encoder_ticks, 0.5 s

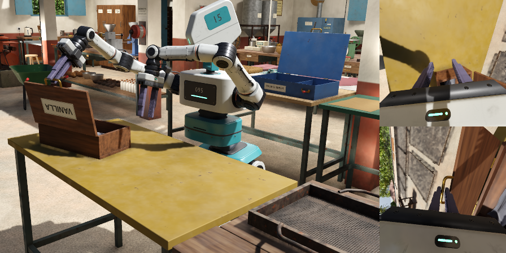R joints 116 29 -86 47 88 -71 -81, 742 -266 1122, 73 14 -67, -66 -12 -74, 13. L joints 132 5 -106 83 -62 84 172, 468 -13 976, 26 5 -97, 95 18 26, 60. Torso joints 203. Base. Camera 1539 1243 1379, -70 -66 -27, -69 73 2
3372,2381,1072,2587,3054,1243,1129,13,3550,2109,840,2989,1342,3006,4001,60,203,0,0,2048

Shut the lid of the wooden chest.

3384,2444,1075,2698,3043,1227,1183,0,3551,2109,840,2990,1342,3006,4002,60,203,0,0,2048
